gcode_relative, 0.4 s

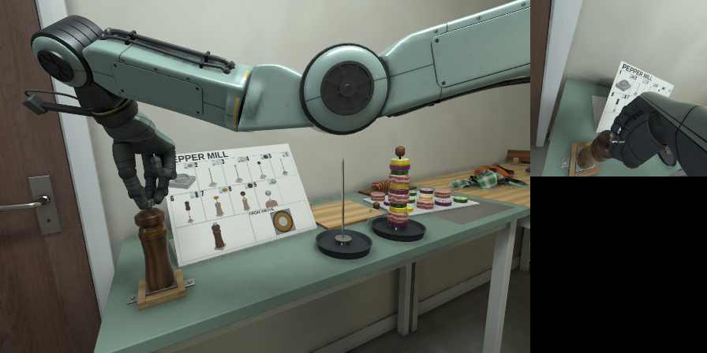R 810 136 206, 0 0 -100, 21 -98 0, 14, tips 19 38 148, 31 74 150, 8 69 149, -13 50 71. Base. Camera 404 488 325, 40 -90 -19, -92 -39 -6

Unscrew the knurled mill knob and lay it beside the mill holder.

G91 G1 X0.8 Y-0.4 Z-9.0 A0.1 B0.2 C1.5 S0.0
M100 (thumb) 1.8 7.8 -4.2
M100 (index) -0.7 -4.6 -1.9
M100 (middle) -0.5 -3.9 -1.8
M100 (ring) 0.0 0.8 -1.4
